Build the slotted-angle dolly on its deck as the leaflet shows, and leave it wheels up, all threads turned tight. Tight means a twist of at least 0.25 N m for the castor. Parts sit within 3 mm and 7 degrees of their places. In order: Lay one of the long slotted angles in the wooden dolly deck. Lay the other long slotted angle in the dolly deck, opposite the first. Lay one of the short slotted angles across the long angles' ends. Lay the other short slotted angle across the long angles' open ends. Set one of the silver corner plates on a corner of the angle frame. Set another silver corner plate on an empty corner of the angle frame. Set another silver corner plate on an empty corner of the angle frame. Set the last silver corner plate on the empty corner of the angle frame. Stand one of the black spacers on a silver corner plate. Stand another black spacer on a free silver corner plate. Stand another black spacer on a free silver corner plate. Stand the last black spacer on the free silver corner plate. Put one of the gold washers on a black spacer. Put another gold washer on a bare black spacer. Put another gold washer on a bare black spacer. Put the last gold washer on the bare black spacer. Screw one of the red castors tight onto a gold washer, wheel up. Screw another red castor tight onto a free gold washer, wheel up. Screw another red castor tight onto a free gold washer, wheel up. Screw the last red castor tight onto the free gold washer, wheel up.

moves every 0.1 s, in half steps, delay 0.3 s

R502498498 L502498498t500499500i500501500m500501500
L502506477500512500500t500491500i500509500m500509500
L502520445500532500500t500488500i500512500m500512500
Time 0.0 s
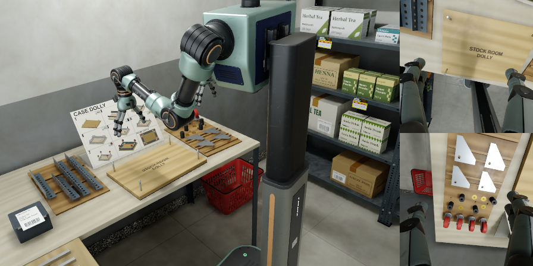C527 R501667677500600500436500423126t500425646i512574647m488574647e559628626 L416658585500600500564500577126t500575645i512426647m488426647e473625535

L502536412500552500500t500489500i500511500m500511500
L502544390500564500500t500491500i500511500m500511500
L502548380500570500500t500493500i500511500m500511500
L502548380500572500500t500494500i500511500m500511500
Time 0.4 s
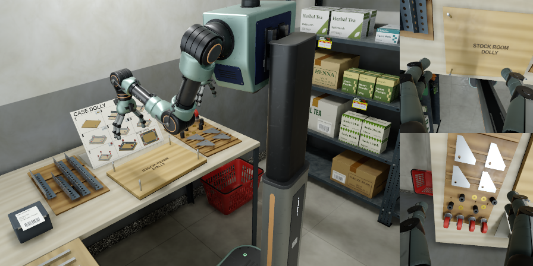C527 R501668677500600500436500423126t500425646i512574647m488574647e559628626 L416661578500600500575500566113t500566646i512436647m488436647e474627531

L502550380500574500500t500494500i500511500m500511500
L503550382500574500500t500494500i500511500m500511500
L503548386500570500500t500493500i500511500m500511500
L502544392500566500500t500492500i500511500m500511500
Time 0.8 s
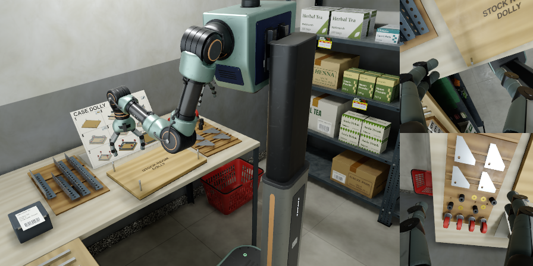C527 R501667677500600500436500423126t500425646i512574647m488574647e559628626 L417671553500600500598500520092t500557646i512448647m488448647e475633506

L502534412500554500500t500491500i500512500m500512500
L503524438500538500500t500491500i500512500m500512500
L502514465500522500500t500491500i500512500m500512500
L501504486t500491500i500513500m500513500
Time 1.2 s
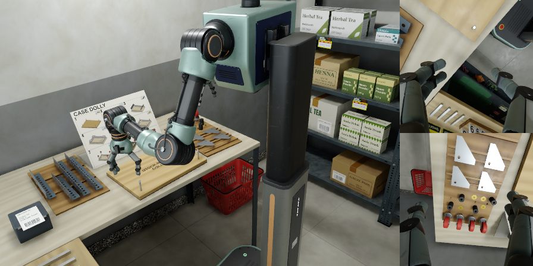C527 R501667677500600500436500423126t500425646i512574647m488574647e559628626 L417681530500600500596500470072t500549646i512460647m488460647e474628476

Lt500489500i500513500m500513500
Lt500488500i500512500m500512500
Lt500487500i500506500m500506500
Lt500487499i500504499m500504499
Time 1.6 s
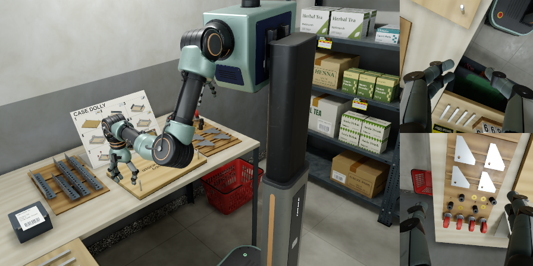C527 R501667677500600500436500423126t500425646i512574647m488574647e559628626 L417684523500600500590500457047t500539646i512474647m488474647e473623467

Lt500490499
L504498499t500494498i500506498m500506498
L504496499t500496500i500501500m500501500
Lt500496499i500503499m500503499
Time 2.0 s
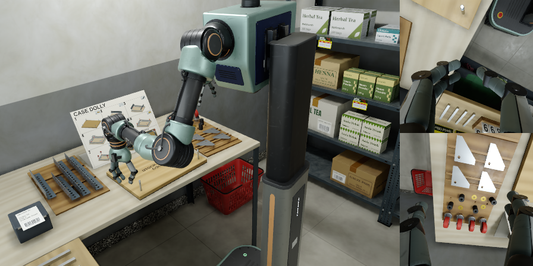C527 R501667677500600500436500423126t500425646i512574647m488574647e559628626 L417684523500600500591500458024t500524646i512483647m488483647e473623467

L502498498t500490497i500506498m500506498
Lt500499500i500500501m500500501
Lt500496499i500503500m500503500 B500500499
Lt500503502i500495502m500495502 B502501493
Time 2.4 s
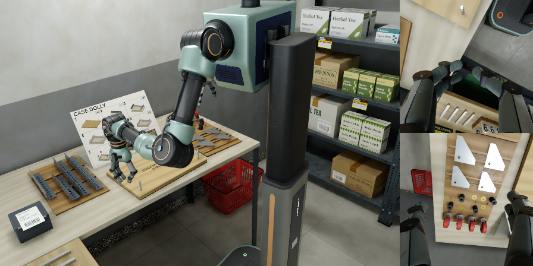C527 R501667677500600500436500423126t500425646i512574647m488574647e559628626 L417684523500600500591500458015t500518645i512486646m488486646e473623466

B505503482
B508505470
B511507458
B515508448
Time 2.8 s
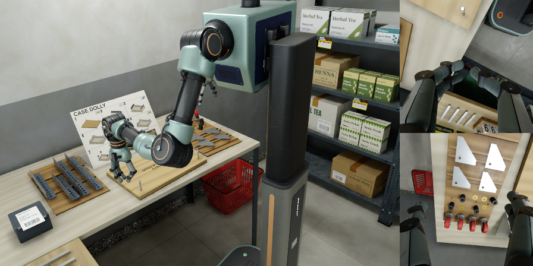C527 R502667678500600500435500424126t500425646i512574647m488574647e559628626 L417684525500600500590500456011t500515644i512487646m488487646e473623467

B517509438
B519510430
B520511425
B522512421
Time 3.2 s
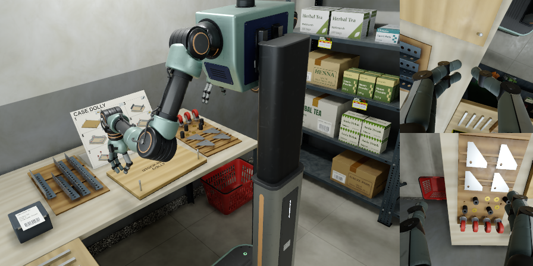C527 R515667684500600500425500433126t500425646i512574647m488574647e564627626 L410684544500600500584500445015t500516645i512484647m488484647e460623477

B522511421
B522511422
B521511424
B520511426
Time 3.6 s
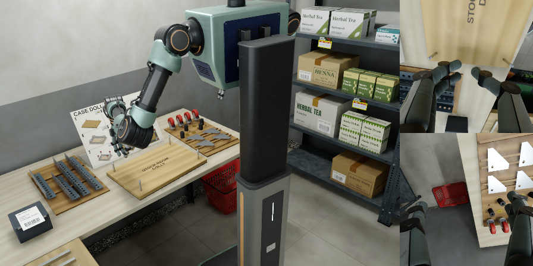C527 R542667691500600500411500454126t500425646i512574647m488574647e576628622 L405684582500600500567500426015t500516645i512484647m488484647e435623508

B518510434
B516508442
B513507452
B511506461
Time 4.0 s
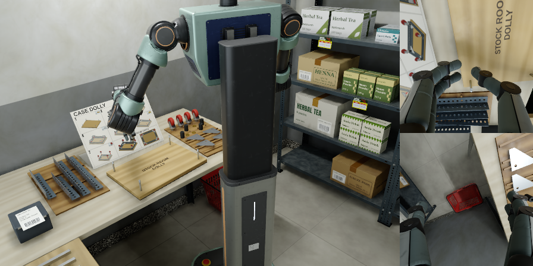C527 R564667692500600500404500472126t500425646i512574647m488574647e583628618 L408684611500600500552500414015t500516645i512484647m488484647e425623529

B507505473
B504502486
hold
hold
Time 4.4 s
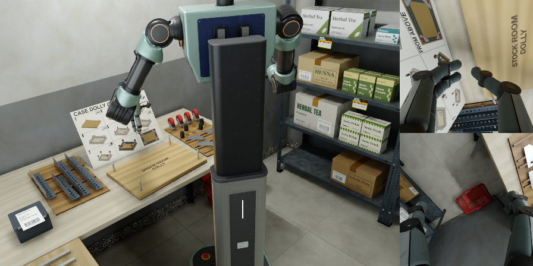C527 R579668690500600500401500486126t500425646i512574647m488574647e589628613 L414684632500600500539500408015t500516645i512484647m488484647e418623552

hold
hold
hold
L472504483500514500500
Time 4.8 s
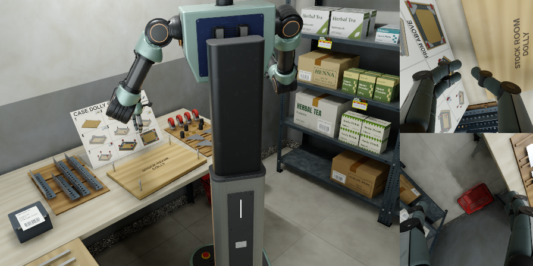C527 R580667690500600500401500487126t500425646i512574647m488574647e589628613 L415684633500600500538500408015t500516645i512484647m488484647e418623553

L444510461500528500500
L418516444500542500500
L407518436500548500500
L398520433500550500500
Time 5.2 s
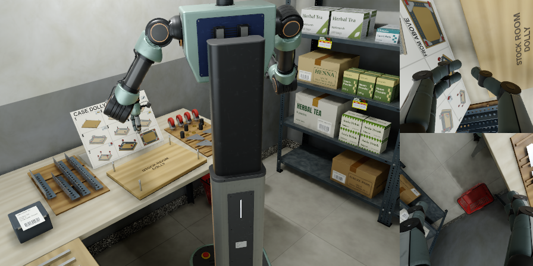C527 R580668690500600500401500487126t500425646i512574647m488574647e589628613 L409685629500600500529500404015t500516645i512484647m488484647e412618549

L398520433500552500500
L401518435500552500500
L401518435500552500500
L401518435500552500500
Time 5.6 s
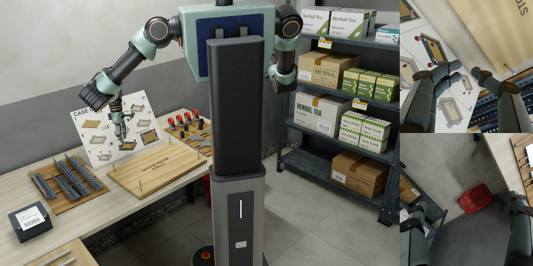C527 R580667690500600500401500487126t500425646i512574647m488574647e589628613 L389690616500600500494500400015t500516645i512484647m488484647e397600543

L400520431500554500500
L403520435500552500500
L400518433500552502500
L411516439500548502500
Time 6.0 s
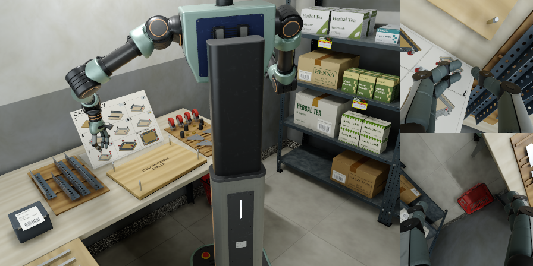C527 R580667690500600500401500487126t500425646i512574647m488574647e589628613 L370694604500600500462500408016t500516645i512484647m488484647e391591542

L421516445500544502500
L446520461500532500500
L472522479500518500500
L490514492
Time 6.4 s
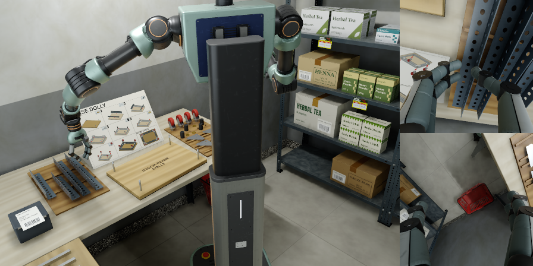C527 R580667690500600500401500487126t500425646i512574647m488574647e589628613 L347698590500600500429500429016t500516645i512484647m488484647e392592543

L499502496498502502500
hold
hold
hold
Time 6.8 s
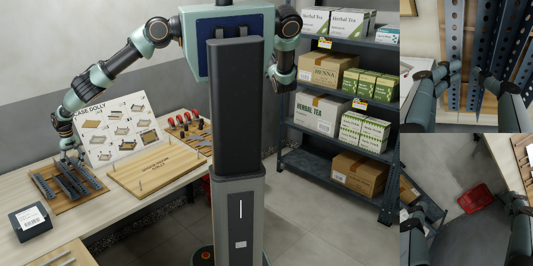C527 R580667690500600500401500487126t500425646i512574647m488574647e589628613 L343702587501600500424501435016t500516645i512484647m488484647e394597546

hold
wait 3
L506520511500504502500
L510544519
L511552516502504500500
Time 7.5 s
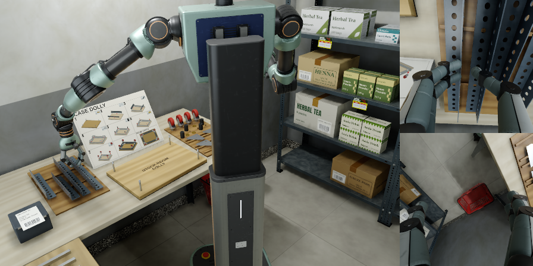C527 R580667690500600500401500487126t500425646i512574647m488574647e589628613 L343702587500600500424500435016t500516645i512484647m488484647e394597546

L507542507
L504524499
L502506498
hold
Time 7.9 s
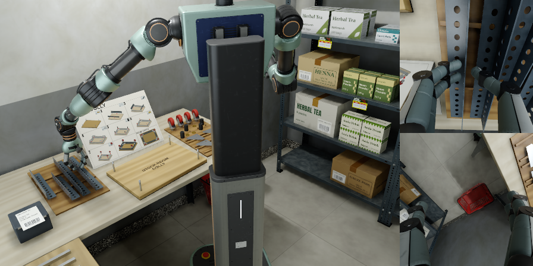C527 R580667690500600500401500487126t500425646i512574647m488574647e589628613 L345709590500600500422500437016t500516645i512484647m488484647e398605552

hold
Lt500496500i500505500m500505500
hold
Lt500496500i500506500m500506500
